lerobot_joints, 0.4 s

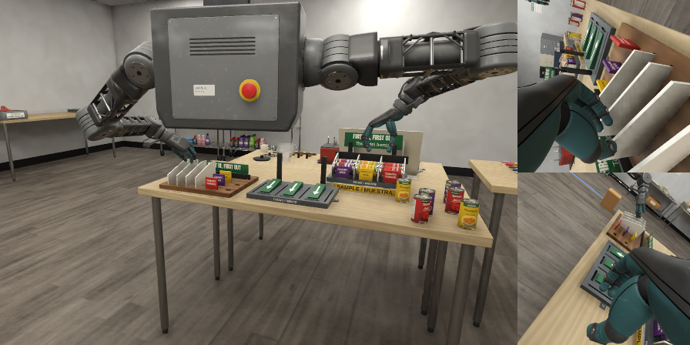R joints 50 98 -63 113 -53 64 102, 372 -398 237, 0 0 -100, 14 99 0, 49, tips 15 15 124, 21 79 126, 4 79 125, -13 79 122. L joints 25 55 -27 76 108 -61 -127, 590 391 117, 63 -12 -77, 18 98 0, 20, tips 15 -29 124, 24 -64 125, 6 -64 125, -10 -40 66. Torso joints 397. Base. Camera -834 -244 431, 95 21 -24, 21 -98 0
{"right_j1.pos": 50.3, "right_j2.pos": 97.9, "right_j3.pos": -62.8, "right_j4.pos": 113.4, "right_j5.pos": -53.1, "right_j6.pos": 64.4, "right_j7.pos": 102.3, "right_grip.pos": 51, "right_thumb_x.pos": 14.8, "right_thumb_y.pos": 15.1, "right_thumb_z.pos": 124.3, "right_index_x.pos": 20.6, "right_index_y.pos": 78.7, "right_index_z.pos": 125.6, "right_middle_x.pos": 3.9, "right_middle_y.pos": 78.6, "right_middle_z.pos": 125.2, "right_ring_x.pos": -12.9, "right_ring_y.pos": 78.7, "right_ring_z.pos": 122.0, "left_j1.pos": 25.0, "left_j2.pos": 55.1, "left_j3.pos": -27.0, "left_j4.pos": 75.8, "left_j5.pos": 108.4, "left_j6.pos": -61.2, "left_j7.pos": -127.0, "left_grip.pos": 21, "left_thumb_x.pos": 15.2, "left_thumb_y.pos": -29.1, "left_thumb_z.pos": 124.2, "left_index_x.pos": 23.6, "left_index_y.pos": -63.8, "left_index_z.pos": 125.3, "left_middle_x.pos": 6.2, "left_middle_y.pos": -64.0, "left_middle_z.pos": 125.1, "left_ring_x.pos": -10.1, "left_ring_y.pos": -40.0, "left_ring_z.pos": 66.2, "t1.pos": 396.9, "forward.pos": 0.0, "left.pos": 0.0, "turn_left.pos": 0.0}

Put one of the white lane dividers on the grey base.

{"right_j1.pos": 50.4, "right_j2.pos": 97.9, "right_j3.pos": -62.8, "right_j4.pos": 113.4, "right_j5.pos": -53.1, "right_j6.pos": 64.5, "right_j7.pos": 102.3, "right_grip.pos": 51, "right_thumb_x.pos": 14.7, "right_thumb_y.pos": 15.2, "right_thumb_z.pos": 124.3, "right_index_x.pos": 20.6, "right_index_y.pos": 78.5, "right_index_z.pos": 125.6, "right_middle_x.pos": 4.0, "right_middle_y.pos": 78.5, "right_middle_z.pos": 125.3, "right_ring_x.pos": -12.9, "right_ring_y.pos": 78.6, "right_ring_z.pos": 122.0, "left_j1.pos": 24.7, "left_j2.pos": 54.2, "left_j3.pos": -27.2, "left_j4.pos": 74.6, "left_j5.pos": 108.2, "left_j6.pos": -61.0, "left_j7.pos": -128.0, "left_grip.pos": 21, "left_thumb_x.pos": 15.3, "left_thumb_y.pos": -28.8, "left_thumb_z.pos": 124.3, "left_index_x.pos": 23.6, "left_index_y.pos": -63.6, "left_index_z.pos": 125.2, "left_middle_x.pos": 6.2, "left_middle_y.pos": -63.9, "left_middle_z.pos": 125.0, "left_ring_x.pos": -10.1, "left_ring_y.pos": -40.0, "left_ring_z.pos": 66.3, "t1.pos": 396.8, "forward.pos": 0.0, "left.pos": 0.0, "turn_left.pos": 0.0}
